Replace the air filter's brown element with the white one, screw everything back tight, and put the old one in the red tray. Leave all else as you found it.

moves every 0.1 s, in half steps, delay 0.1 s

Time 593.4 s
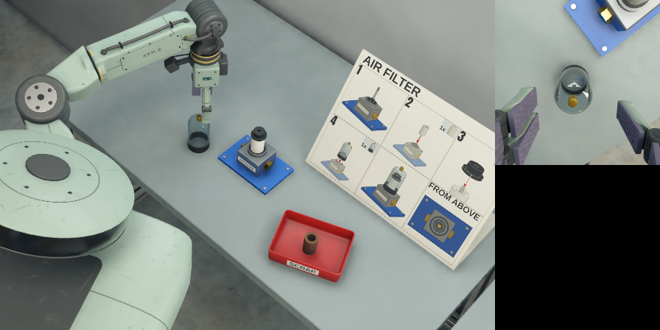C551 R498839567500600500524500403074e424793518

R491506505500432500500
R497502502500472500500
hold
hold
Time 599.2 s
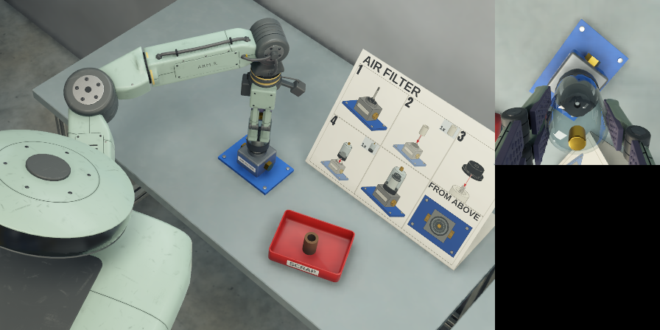C551 R530841554500600500509500600049e446793524

hold
hold
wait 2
R500502500
R500504500
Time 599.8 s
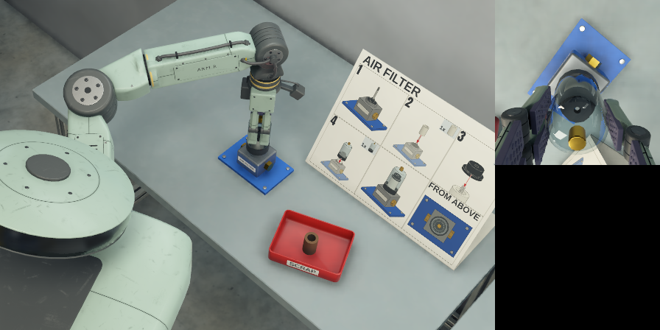C551 R530843554500600500510500600049e445794524

R500508500
R500510500
R500510500
hold
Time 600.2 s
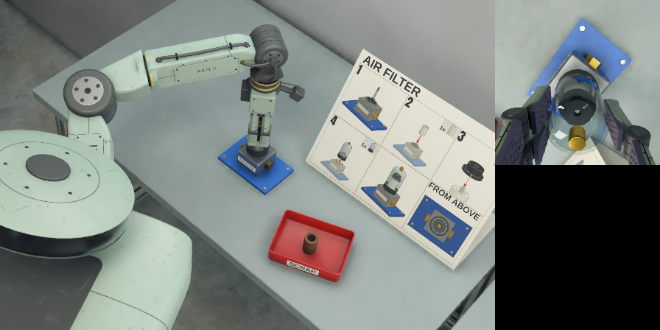C551 R530844554500600500510500600049e445795525

hold
R500502500500530500500
R500502500500562500500
R500502500500588500500e501518507
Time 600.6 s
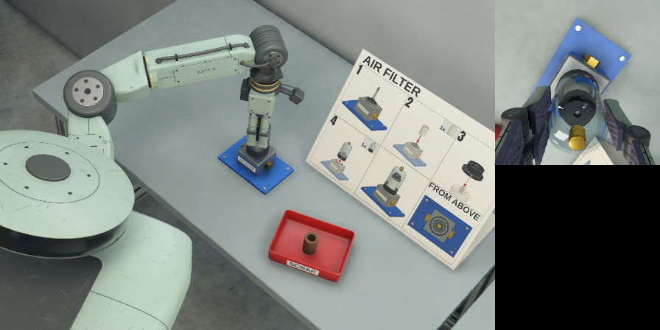C551 R530845554500600500523500597049e445796525

R500502500500604500500
R500502500500612500500e502524509
R500502500500612500500
R500502500500614500500e501522507
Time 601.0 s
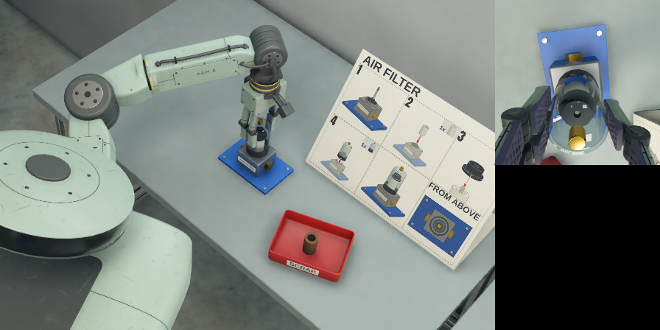C551 R530845554500600500583500556049e445800527

R500502500500612500500
R500502500500612500500e502520506
R500502500500612500500
R500500500500614500500e499496498
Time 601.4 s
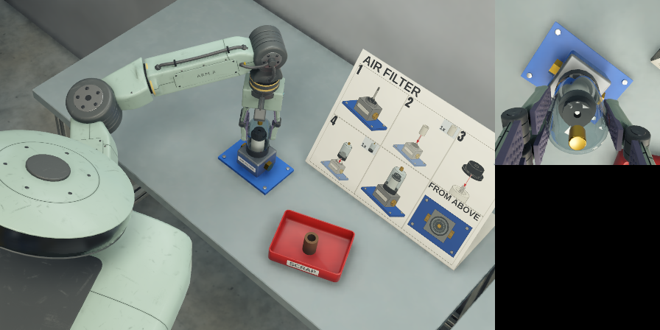C551 R530845554500600500594500467049e446806529

R500500500500610500500e498488497
R500500500500612500500
R500500500500612500500e502510503
R500500500500610500500e499486496
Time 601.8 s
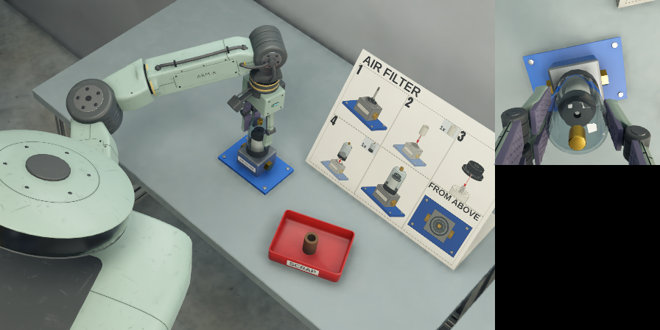C551 R530845554500600500550500413049e446805529

R500500500500612500500
R500500500500612500500e502510503
R500500500500612500500e500498500
R500500500500610500500e498488497
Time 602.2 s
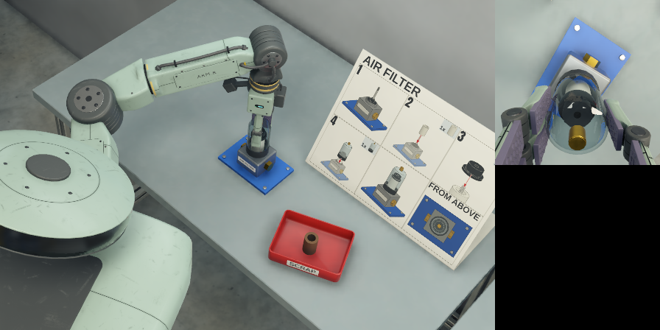C551 R530845554500600500462500408049e446805528

R500500500500610500500e500500500
R500500500500598500500
R500498500500576500500e502510503
R500498500500544500500
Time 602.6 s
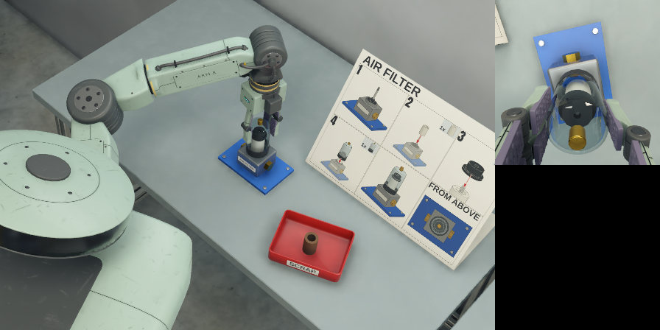C551 R530845554500600500414500449049e446806529

R500498500500516500500
hold
hold
R500500500500500500510
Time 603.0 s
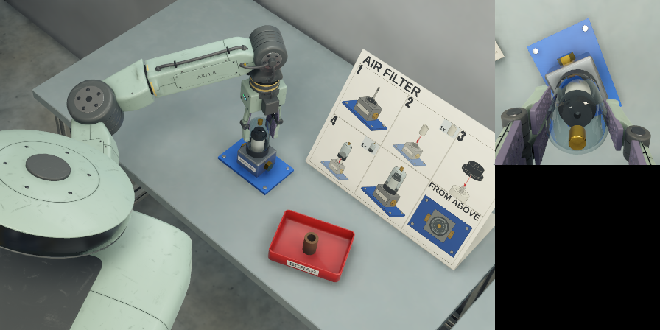C551 R530845554500600500408500460049e446806529

R500500500500500500508
hold
R500500500
R500500500500478500500
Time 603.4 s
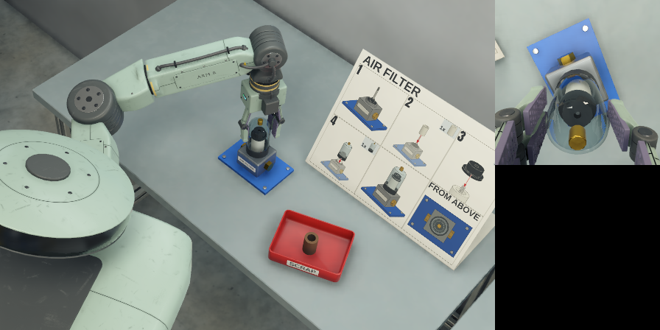C551 R530845554500600500408500460057e446806529

R500500500500440500500e496488495
R499500498500408500500
R500498500500394500500e498480494
R500500500500390500500
